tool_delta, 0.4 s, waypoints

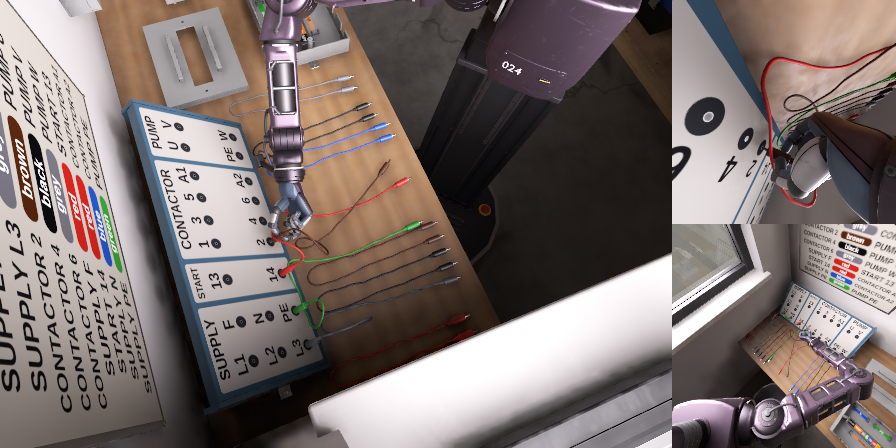R -78 879 285, -41 7 -91, 68 68 -26, 1, tips 15 30 92, 15 50 92, 5 37 53, -9 36 47, -18 35 43. Base. Camera 958, 4 94 34, 100 -4 0

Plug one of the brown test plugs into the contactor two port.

R511496507496504504499t505528477i507473476m500500500r500500500l501499501 B500500500
